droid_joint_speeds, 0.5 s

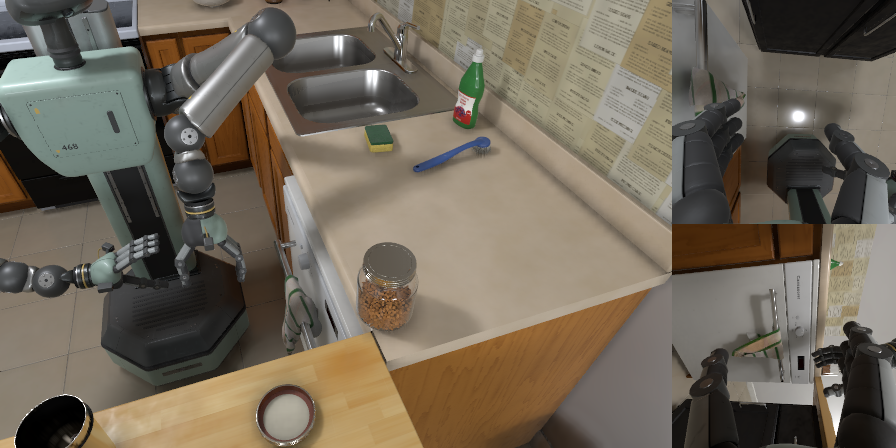R joints 63 46 -111 117 11 16 51, 373 83 772, 1 99 -10, 0 10 99, 126, tips 0 -76 145, 23 74 147, 0 74 147, -23 74 147. L joints -43 140 43 123 -53 4 -105, 527 218 855, 32 -5 -95, -2 -100 5, 97, tips 0 58 145, 23 -57 147, 0 -57 147, -23 -57 147. Torso joints 565. Camera 1205 275 1590, -69 23 -68, 32 95 0

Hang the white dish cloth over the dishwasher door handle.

[0.00, 0.00, 0.00, 0.00, 0.00, 0.00, 0.00, 0.00, 0.000, 0.000, 0.000, 0.000, 0.000, 0.000, 0.000, 0.000, 0.000, 0.000, 0.000, 0.000, 0.01, 0.00, 0.00, 0.00, -0.01, 0.02, 0.00, 0.22, 0.000, 0.000, 0.000, 0.000, 0.000, 0.000, 0.000, 0.000, 0.000, 0.000, 0.000, 0.000, 0.001]
